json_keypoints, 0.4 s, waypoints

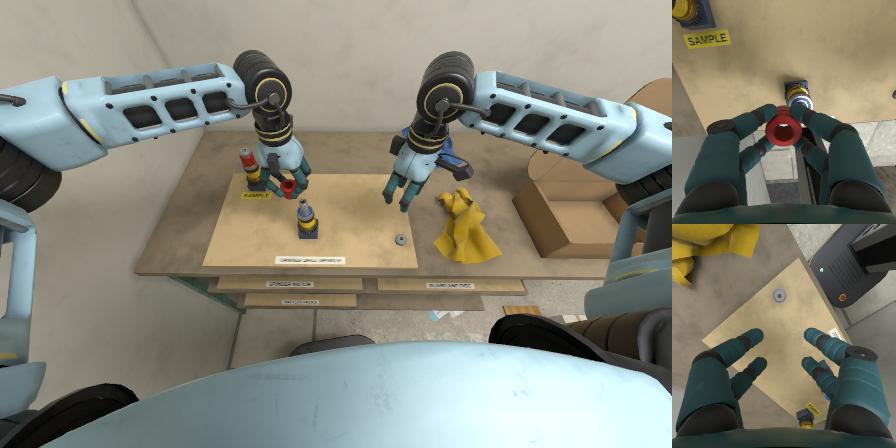R 408 -202 207, 0 0 -100, -71 71 0, 41, tips 18 -29 130, 19 29 131, -19 28 131, -19 -28 131. L 475 44 198, 0 0 -100, -26 -97 0, 11, tips 19 13 130, 19 -15 131, -19 -15 130, -19 15 131. Base. Camera 122 -11 587, 52 -8 -85, -15 -99 0
{"right": {"points": [408.7, -202.3, 326.7, 430.0, -223.9, 206.6, 386.9, -180.6, 206.8], "thumb": [18.5, -28.8, 130.4], "index": [18.6, 28.6, 130.7], "middle": [-18.6, 28.3, 130.8], "ring": [-18.6, -28.0, 130.5]}, "left": {"points": [474.5, 43.5, 318.3, 470.6, 28.8, 198.3, 478.9, 59.1, 198.4], "thumb": [19.3, 12.8, 129.7], "index": [18.6, -14.8, 130.8], "middle": [-18.6, -15.4, 130.0], "ring": [-18.6, 14.9, 130.6]}, "base": [0.0, 0.0, 0.000]}

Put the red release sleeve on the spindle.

{"right": {"points": [408.9, -202.5, 326.6, 430.2, -224.1, 206.5, 387.1, -180.8, 206.6], "thumb": [18.5, -28.9, 130.4], "index": [18.6, 28.7, 130.6], "middle": [-18.6, 28.6, 130.8], "ring": [-18.6, -28.2, 130.5]}, "left": {"points": [458.5, 17.7, 313.9, 455.6, 8.0, 194.0, 460.9, 27.3, 193.9], "thumb": [18.8, 4.3, 126.1], "index": [18.6, 2.1, 123.4], "middle": [-18.6, -1.4, 124.4], "ring": [-18.6, -2.0, 123.2]}, "base": [0.0, -0.1, 0.000]}
